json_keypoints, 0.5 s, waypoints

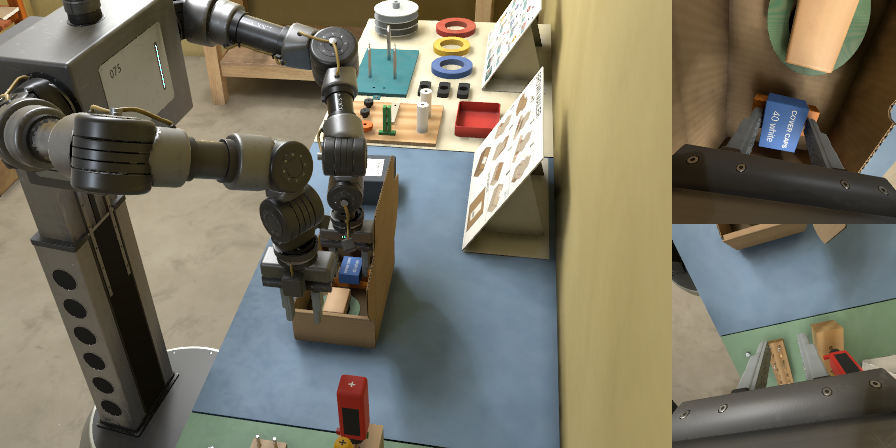R 558 -290 240, 1 1 -100, 99 12 1, 36. L 519 51 43, 0 0 -100, -99 -11 0, 54. Base. Camera 939 -1105 1103, -29 74 -61, 95 32 -6
{"right": {"points": [557.4, -290.9, 360.0, 530.5, -293.5, 239.8, 585.6, -286.8, 240.2]}, "left": {"points": [519.2, 50.6, 163.2, 482.4, 47.0, 43.1, 556.3, 55.3, 43.2]}, "base": [0.0, 0.0, 0.000]}

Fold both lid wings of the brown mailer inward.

{"right": {"points": [542.9, -196.1, 412.6, 514.2, -190.7, 292.9, 569.4, -184.1, 292.9]}, "left": {"points": [515.4, 76.1, 275.9, 487.3, 73.6, 156.0, 543.2, 79.9, 155.9]}, "base": [0.2, 0.0, 0.000]}
